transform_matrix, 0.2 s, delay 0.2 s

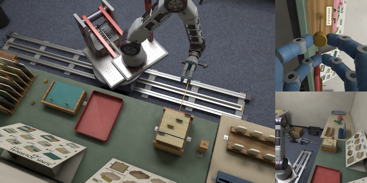R 719 82 49, 54 -84 0, 0 0 100, 15, tips 19 -17 145, 18 14 145, -18 6 146, -18 -4 146. Base. Camera 1142 -422 1197, -41 20 -89, 58 81 -9
matrix: 0.840 -0.003 0.543 0.719 0.543 0.003 -0.840 0.082 0.001 1.000 0.004 0.049; gripper: 0.015; thumb: 0.019 -0.017 0.145; index: 0.018 0.014 0.145; middle: -0.018 0.006 0.146; ring: -0.018 -0.004 0.146
base: 0.000 0.000 0.000

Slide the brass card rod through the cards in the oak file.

matrix: 0.765 0.344 0.545 0.731 0.495 0.228 -0.838 0.069 -0.412 0.911 0.004 0.056; gripper: 0.001; thumb: 0.019 0.004 0.135; index: 0.018 -0.016 0.128; middle: -0.018 -0.026 0.126; ring: -0.018 0.028 0.125
